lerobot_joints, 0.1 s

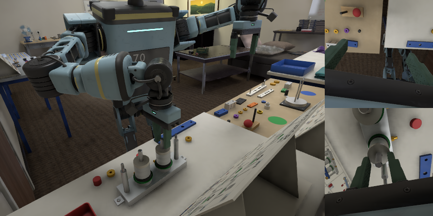R joints 88 31 -81 89 79 -92 -43, 502 -160 124, 0 0 -100, -98 -17 0, 32. L joints 125 60 -96 113 107 -99 54, 395 298 313, 0 0 -100, 0 -100 0, 110. Torso joints 504. Base. Camera 900 -379 462, -78 44 -45, 51 86 -4
{"right_j1.pos": 88.0, "right_j2.pos": 31.4, "right_j3.pos": -80.7, "right_j4.pos": 89.3, "right_j5.pos": 79.2, "right_j6.pos": -92.5, "right_j7.pos": -43.3, "right_grip.pos": 29, "left_j1.pos": 125.3, "left_j2.pos": 59.9, "left_j3.pos": -96.1, "left_j4.pos": 112.9, "left_j5.pos": 107.3, "left_j6.pos": -99.1, "left_j7.pos": 53.8, "left_grip.pos": 100, "t1.pos": 504.3, "forward.pos": 0.0, "left.pos": 0.0, "turn_left.pos": 0.0}

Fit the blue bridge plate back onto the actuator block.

{"right_j1.pos": 90.3, "right_j2.pos": 31.5, "right_j3.pos": -80.2, "right_j4.pos": 90.4, "right_j5.pos": 81.1, "right_j6.pos": -94.3, "right_j7.pos": -42.2, "right_grip.pos": 29, "left_j1.pos": 125.4, "left_j2.pos": 59.9, "left_j3.pos": -96.0, "left_j4.pos": 112.9, "left_j5.pos": 107.3, "left_j6.pos": -99.1, "left_j7.pos": 53.8, "left_grip.pos": 100, "t1.pos": 504.0, "forward.pos": -0.1, "left.pos": -0.2, "turn_left.pos": 0.0}
